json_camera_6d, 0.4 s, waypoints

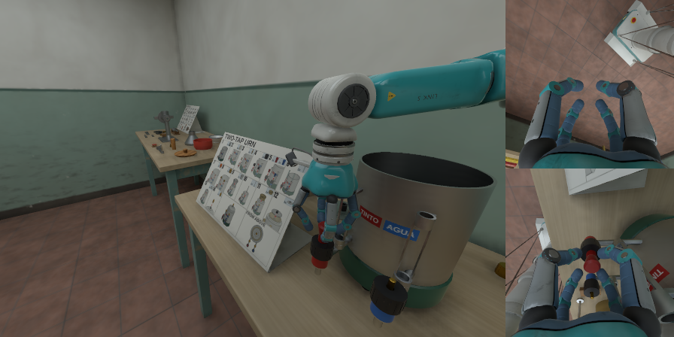R 128 105 343, 3 94 35, 98 4 -20, 35, tips 0 -24 123, 24 0 123, 0 24 123, -24 0 123. L -446 72 -9, 1 94 35, 91 -16 39, 30, tips 0 22 123, 22 0 123, 0 -22 123, -22 0 123. Base. Camera 396, 0 -93 -35
{"right": {"position": [0.128, 0.105, 0.343], "rotation": [0.198, -0.344, 0.918, 0.980, 0.043, -0.196], "gripper": 0.035, "thumb": [0.000, -0.024, 0.123], "index": [0.024, 0.000, 0.123], "middle": [0.000, 0.024, 0.123], "ring": [-0.024, 0.000, 0.123]}, "left": {"position": [-0.446, 0.072, -0.009], "rotation": [-0.422, -0.318, 0.849, 0.907, -0.156, 0.392], "gripper": 0.030, "thumb": [0.000, 0.022, 0.123], "index": [0.022, 0.000, 0.123], "middle": [0.000, -0.022, 0.123], "ring": [-0.022, 0.000, 0.123]}, "base": [0.000, 0.000, 0.000]}

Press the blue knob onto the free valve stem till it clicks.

{"right": {"position": [0.129, 0.047, 0.322], "rotation": [0.199, -0.341, 0.918, 0.979, 0.040, -0.198], "gripper": 0.035, "thumb": [0.000, -0.024, 0.123], "index": [0.025, 0.000, 0.123], "middle": [0.000, 0.024, 0.123], "ring": [-0.024, 0.000, 0.123]}, "left": {"position": [-0.447, 0.072, -0.010], "rotation": [-0.408, -0.324, 0.854, 0.913, -0.154, 0.378], "gripper": 0.030, "thumb": [0.000, 0.022, 0.123], "index": [0.022, 0.000, 0.123], "middle": [0.000, -0.022, 0.123], "ring": [-0.021, 0.000, 0.123]}, "base": [0.001, 0.000, 0.000]}
